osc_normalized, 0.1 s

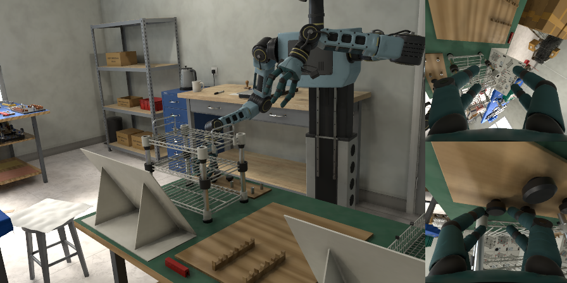R 425 -359 43, 63 14 -76, -22 98 0, 37, tips 19 -26 131, 19 27 131, -19 26 131, -19 -26 131. L 563 96 418, 55 -26 -79, 83 15 53, 54, tips 18 35 131, 19 -35 131, -19 -35 131, -19 35 131. Base. Camera 1654 733 627, -74 -62 -26, -62 78 -7

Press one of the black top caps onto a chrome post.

[0.004, 0.003, -0.007, 0.000, 0.000, 0.000, 0.56, 0.000, -0.009, 0.007, 0.000, 0.029, 0.013, 0.000, 0.030, 0.013, 0.000, -0.030, 0.013, 0.000, 0.000, 0.000, 0.000, 0.000, 0.000, 0.04, 0.000, 0.000, 0.000, 0.000, 0.000, 0.000, 0.000, 0.000, 0.000, 0.000, 0.000, 0.000, 0.000, 0.000, 0.000]
